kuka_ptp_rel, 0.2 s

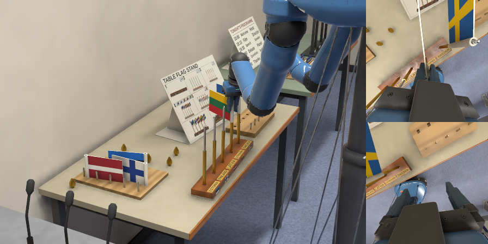R joints 20 21 95 0 -115 -20, 518 -373 1033, 0 0 -100, 0 -100 0, 94. L joints -38 26 80 -3 -91 9, 531 -122 1005, 23 -12 -97, -47 -88 0, 14. Torso joints 817. Base. Camera -774 1552 1865, 63 -66 -40, -73 -69 -1

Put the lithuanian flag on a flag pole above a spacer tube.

L: PTP_REL {A1 0.01, A2 -0.09, A3 0.26, A4 0.00, A5 -0.19, A6 0.00}
L: GRIP(30.6)
